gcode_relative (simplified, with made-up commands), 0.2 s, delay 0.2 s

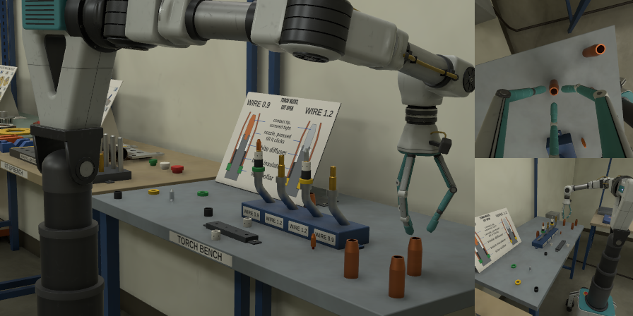R 421 -575 98, 0 0 -100, -58 82 0, 38, tips 0 -26 199, 22 12 200, -21 13 199. Base. Camera -884 -1366 482, 70 69 -17, 70 -71 1

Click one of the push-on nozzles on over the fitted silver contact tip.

G91 G1 X0.2 Y-0.3 Z-21.5 A0.0 B0.0 C0.0 S38.0
